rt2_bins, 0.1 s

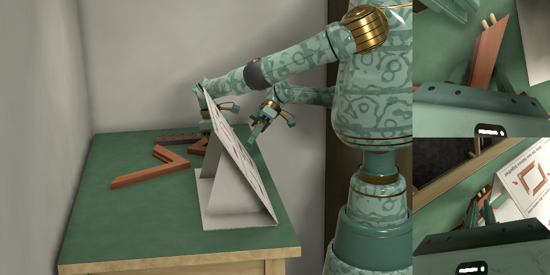R 410 52 47, 35 71 -61, -45 70 56, 13. L 502 78 16, -22 5 -98, 20 98 0, 60. Base. Camera -102 1975 765, 31 -89 -33, -95 -31 -5

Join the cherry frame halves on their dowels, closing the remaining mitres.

0 128 127 128 128 128 128 131 128 128 129 128 128 128 115 128 128 128
